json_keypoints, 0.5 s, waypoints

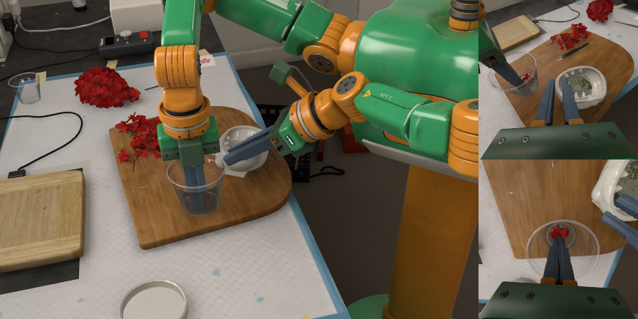R 314 -281 29, -1 0 -100, -69 72 1, 0. L 218 -276 59, 18 -80 -58, -97 -22 0, 12. Camera 772 130 551, -66 -47 -59, -55 84 -6
{"right": {"points": [315.4, -281.5, 149.5, 321.2, -288.6, 29.4, 307.4, -274.1, 29.5]}, "left": {"points": [196.5, -180.5, 128.5, 202.6, -279.8, 59.5, 234.1, -272.6, 59.4]}}

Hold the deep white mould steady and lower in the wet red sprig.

{"right": {"points": [315.6, -282.1, 154.4, 321.3, -289.4, 34.3, 307.0, -274.5, 34.5]}, "left": {"points": [197.0, -181.0, 128.2, 203.3, -280.2, 59.1, 234.3, -273.1, 59.1]}}
